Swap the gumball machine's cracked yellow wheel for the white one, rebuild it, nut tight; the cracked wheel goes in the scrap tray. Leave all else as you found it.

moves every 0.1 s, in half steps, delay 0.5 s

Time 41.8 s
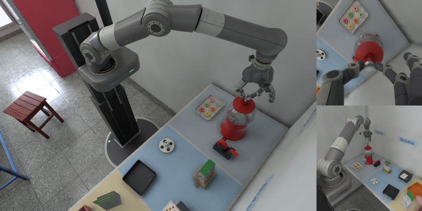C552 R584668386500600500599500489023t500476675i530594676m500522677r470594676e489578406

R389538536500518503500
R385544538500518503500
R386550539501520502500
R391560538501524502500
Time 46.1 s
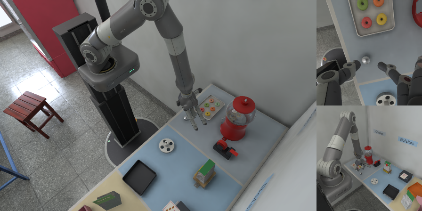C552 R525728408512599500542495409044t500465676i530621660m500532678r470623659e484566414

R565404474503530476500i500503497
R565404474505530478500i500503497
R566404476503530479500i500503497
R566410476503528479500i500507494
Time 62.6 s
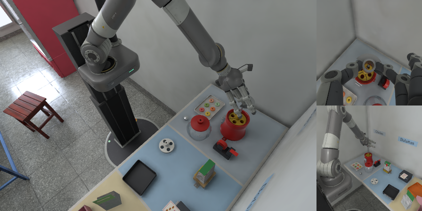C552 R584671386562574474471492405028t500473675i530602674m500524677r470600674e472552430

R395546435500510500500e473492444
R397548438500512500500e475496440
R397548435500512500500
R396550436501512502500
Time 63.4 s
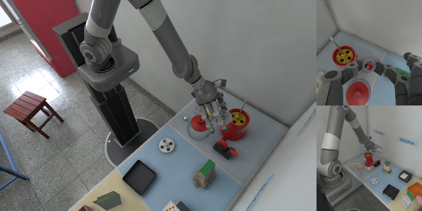C552 R548679364558573464456491411028t500473675i530595676m500524677r470595676e459546412

R438606461500514500500e544574431
R455616472500514500500e557592438
R470622483500514500500
R482624491498514501500
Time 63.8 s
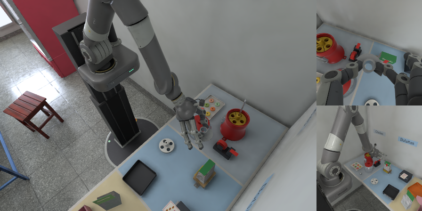C552 R526692350554574459447491416028t500473675i530595676m500524677r470595676e458551398

R492618496498512501500
R498596501500510500500
R501570502500508500500e532572488
R500546500e523546496
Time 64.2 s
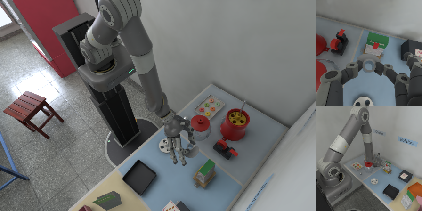C552 R513717343549574454439492421028t500473675i530595676m500524677r470595676e469571382

R498528501e512528498
R498512501
R500502500
hold
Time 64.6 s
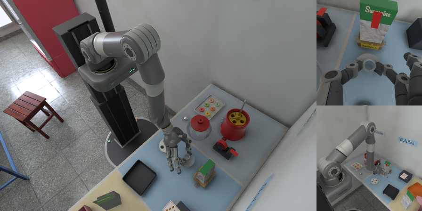C552 R512740342545574450432492427028t500473675i530595676m500524677r470595676e478592376

hold
Rt500511497m500485496
Rt500504499m500495499
Rt500499500m500501500
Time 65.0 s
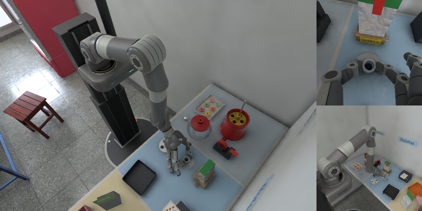C552 R512746342544574449432491428028t500473675i530595676m500524677r470595676e479596375

Rt500498500m500501500
Rt500496500m500502500
Rt500496500m500503500
Rt500494500i500514492m500506500r500514492
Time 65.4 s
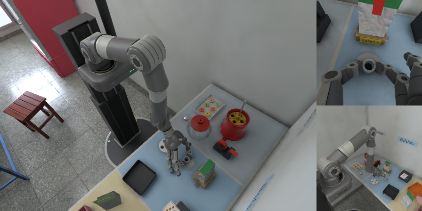C552 R512746342544574449432491427029t500473675i530595676m500524678r470595676e480596375

Ri500517491r500517491
Ri500517490m500504500r500517490
Ri500515490r500516489
R500496500i500513490r500511491
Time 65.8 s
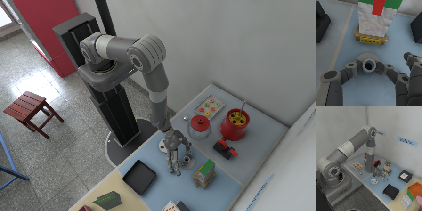C552 R512745342544574449432491427035t500469676i530595676m500527678r470595676e480596375

R500478500i500510492r500509492
R500454500500498500500i500506495r500504496
R500428500500494500500
R500408500500492500500r500505496
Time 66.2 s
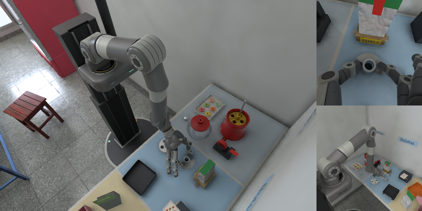C552 R512745342544574449432491427045t500465676i530614665m500533678r470615665e480596376

R504390502500490500500
R509380508502486499500r500505496e444388545
R524382519502484499500r500504496e443394556
R541392533500482500500r500502498
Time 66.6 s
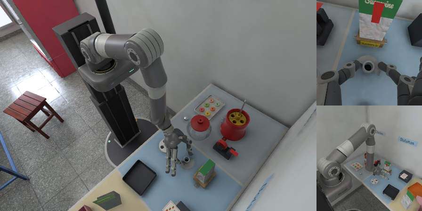C552 R512736342545574450433491426045t500465676i530624657m500533678r470619662e476586377

R563414549500482500500
R580436563500482500500
R593464573501484502500
R597486577503484500500
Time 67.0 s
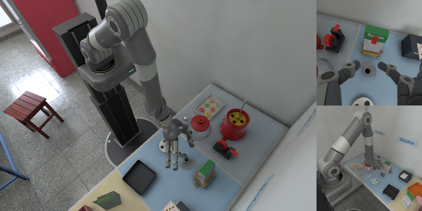C552 R514711344551574455441492420045t500465676i530625657m500533678r470623658e465563387

R597502577502486499500
R597510577500488500500e553520547
R597512580500488500500e556524550
R597512580499488498500e551526548
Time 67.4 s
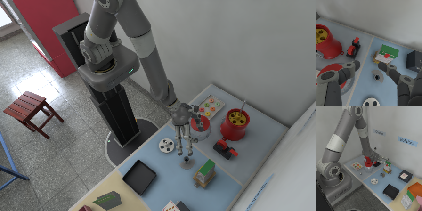C552 R531696357556574462452492413045t500465676i530625657m500533678r470625657e462553400

R595516572500488497500e550534544
R594522562502488499500e551540535
R582532538500490500500
R567542514500490500500
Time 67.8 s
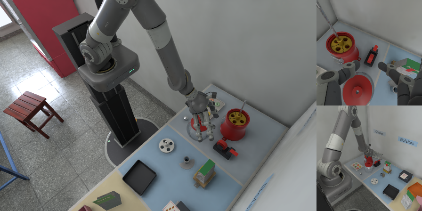C552 R553698375559574468461492408045t500465676i530625657m500533678r470625657e473557410

R550544497
R539540488
R528530489
R519522492
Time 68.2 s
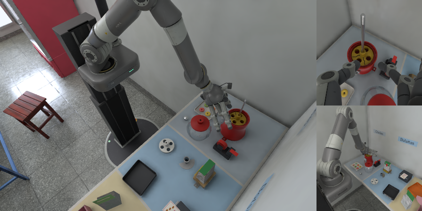C552 R574703388562574474469492405045t500465676i530625657m500533678r470625657e484565418

R509512495
hold
hold
R500498500
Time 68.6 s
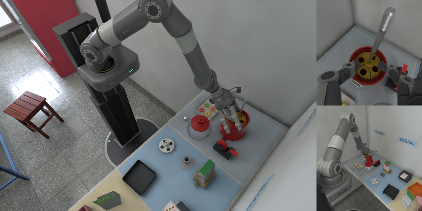C552 R583712387562574475471493405045t500465676i530625657m500533678r470625657e491575416

hold
Rt500508500m500492500
Rt500512500m500488500
Rt500512500m500488500
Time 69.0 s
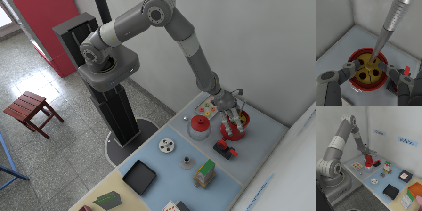C552 R585713386563574475471493405045t500465676i530625657m500533678r470625657e492577415

Rt500512500m500489500
Rt500503499i500499501m500495498r500499501
Rt500502500i500500499m500497500r500500499
Rt500503499i500499501m500494498r500499501
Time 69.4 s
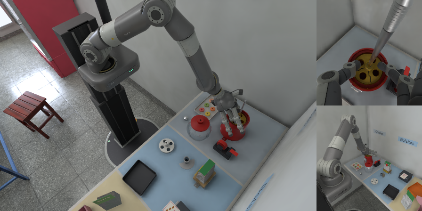C552 R585713386563574475471493405034t500470676i530625657m500527678r470625657e492577415

Rt500509497i500495504m500486495r500494505
Rt500514495i500493506m500479492r500492506
Rt500514495i500493506m500480492r500492506
R500490500t500514495i500492506m500480492r500492506
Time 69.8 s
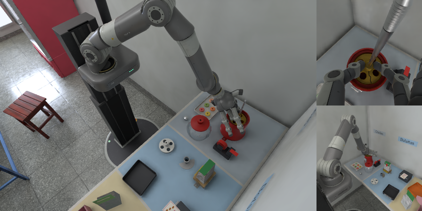C552 R585713386563574475471493405019t500477676i530624658m500519678r470624658e492577415

R500474500i500492506r500492505
R497452500i500492506r500492505
R497430500i500492505r500492505
R500418500i500492505r500492505
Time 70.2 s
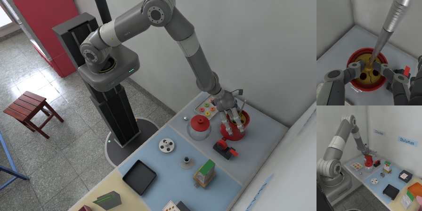C552 R585713386563574475471493405015t500479675i530618662m500517677r470616663e492577415

R500416500i500494504r500492504
R500414500i500493504m500479491r500492504
R500414500i500496502r500493504
R499414498
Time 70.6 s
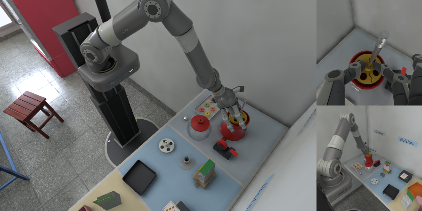C552 R585703386563574475471493405015t500479675i530609669m500517678r470608669e488570417

R500416500i500498500r500496502
R500418500500502500500i500497501
R499422498500504500500
R482440491500512500500i500496502
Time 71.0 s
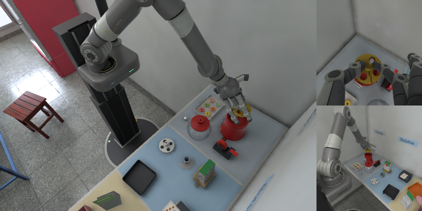C552 R585684386563574475471493405015t500479675i530601674m500517678r470598674e479559423

R456468479500520500500
R430498470500524500500
R407524456498524501500
R395540448498524501500
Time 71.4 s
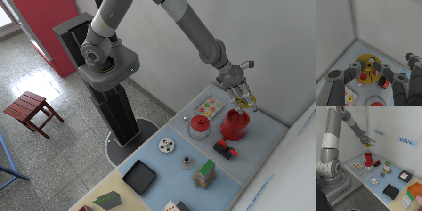C552 R584666386563574475470493405015t500479675i530598675m500517678r470594676e471551430

R391546446500526500500
R391548449500528500500e493496498
R392548450498528501500e502502499
R393548452498526501500e504504492
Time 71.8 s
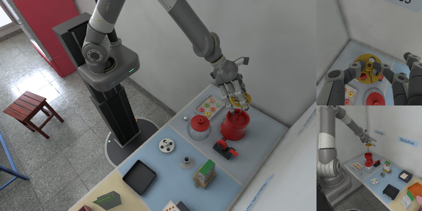C552 R570664380558574465455493411015t500479675i530595676m500517678r470594676e466546438

R393546449498526501500
R392546447500528500500
R391546449501528502500
R392548450501528502500
